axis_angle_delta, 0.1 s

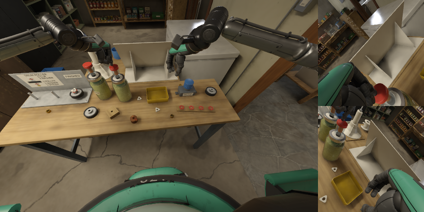R 517 -120 263, -1 1 -100, 89 45 0, 21, tips 15 29 124, 24 65 126, 6 65 125, -10 40 66, -21 39 59. L 614 176 255, 13 -5 -99, -93 35 -14, 0, tips 21 -44 80, 17 -47 124, 6 -44 75, -10 -40 66, -22 -39 60. Base. Camera 121 -9 554, 59 -7 -81, -10 -99 1

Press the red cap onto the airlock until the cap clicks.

right position: -0.1 0.1 0.1; rotation: -0.25 -0.97 0.03 0.1; thumb: 0.0 0.0 0.0; index: 0.0 0.0 0.0; middle: 0.0 0.0 0.0; ring: 0.0 0.0 -0.1; little: 0.0 0.0 0.0
left position: -1.5 3.3 1.7; rotation: 0.02 0.20 0.98 2.6; thumb: 0.1 0.0 0.0; index: 0.0 -0.2 0.1; middle: 0.0 0.0 0.0; ring: 0.0 0.0 0.0; little: 0.0 0.0 0.0
base: 0.0 0.0 0.0
